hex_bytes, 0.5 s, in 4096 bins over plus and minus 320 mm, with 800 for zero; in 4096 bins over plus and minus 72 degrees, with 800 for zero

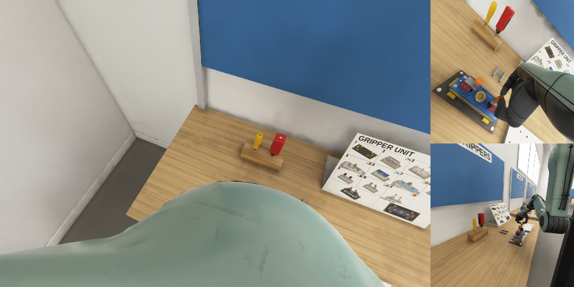R 303 807 65, 2 100 -9, 33 8 94, 3, tips 22 38 129, 25 67 131, 8 53 77, -14 51 68. Base. Camera 942, 0 86 51, 100 0 0

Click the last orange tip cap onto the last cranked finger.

802809850800800800FFF800800800800800800800800800800800800800800800
